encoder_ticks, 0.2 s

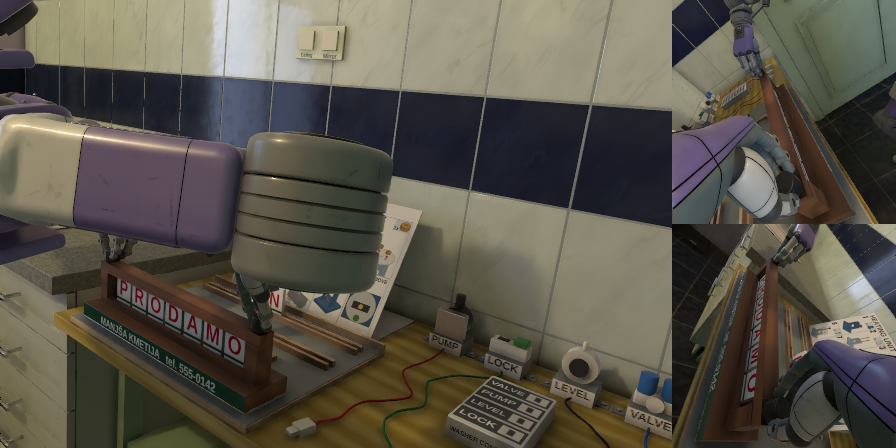R joints 127 78 -108 133 75 -44 -9, 425 -200 146, 23 -13 -97, 44 90 -1, 23, tips 15 27 125, 23 65 126, 7 65 125, -10 41 61. L joints 126 70 -107 112 119 -56 -55, 426 204 143, 0 1 -100, -8 100 1, 21, tips 15 -29 124, 24 -65 124, 6 -65 124, -10 -43 55. Torso joints 415. Base. Camera -95 -699 446, 79 58 -21, 61 -79 11
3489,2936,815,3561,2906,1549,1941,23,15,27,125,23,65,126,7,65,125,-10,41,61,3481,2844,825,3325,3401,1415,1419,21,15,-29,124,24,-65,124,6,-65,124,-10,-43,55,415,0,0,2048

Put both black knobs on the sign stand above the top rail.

3455,2898,841,3632,2647,1415,2382,19,15,29,124,23,63,125,7,63,125,-10,40,63,3437,2754,872,3210,3492,1236,1134,6,16,-44,120,23,-59,123,6,-58,122,-10,-43,55,415,0,0,2048
